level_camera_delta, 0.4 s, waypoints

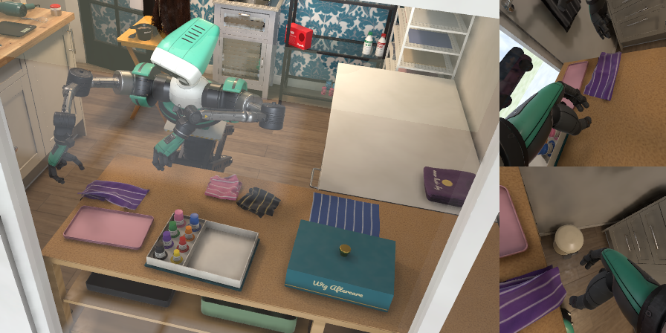R -588 1128 1437, 37 91 19, -81 42 -42, 68, tips 15 5 124, 24 88 125, 6 88 125, -10 40 66, -22 39 59. L -236 1059 1428, 0 100 0, 85 0 53, 17, tips 15 -31 124, 24 -63 125, 7 -62 125, -10 -41 66, -21 -39 59. Base. Camera 1993, 4 59 81, 100 -7 0

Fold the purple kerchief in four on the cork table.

R491500494500497500499t500500500i500500500m500500500r500500500l501500500 L499500500500500500499t500500500i500500500r500500500l500500500 B501525483
